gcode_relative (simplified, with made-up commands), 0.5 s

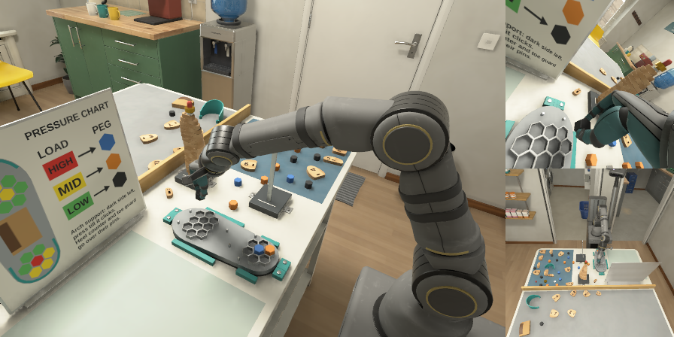R 581 -26 102, 0 0 -100, 87 -50 0, 8, tips 13 24 104, 13 54 105, 6 37 53. Base. Camera 211 438 596, 36 -73 -58, -87 -49 7

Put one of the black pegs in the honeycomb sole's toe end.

G91 G1 X0.3 Y2.1 Z-34.2 A0.0 B0.0 C0.0 S0.0
